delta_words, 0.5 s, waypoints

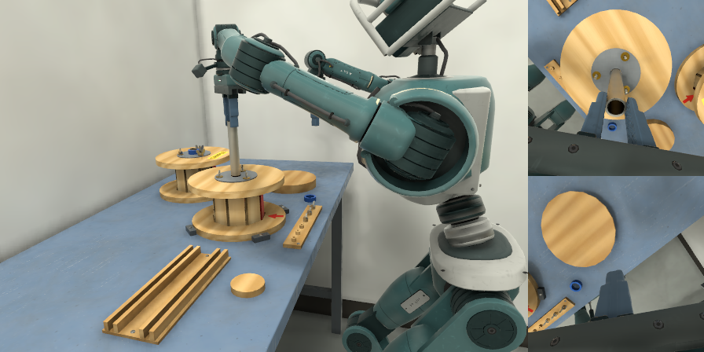R 169 205 1355, 0 100 0, 73 0 68, 0. L -91 143 1017, 0 100 -1, -42 1 91, 25. Base. Camera 424, -1 28 96, 100 5 0

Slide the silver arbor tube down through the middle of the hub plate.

R right 0 L down 70 near 1 tipaway 0 close 25
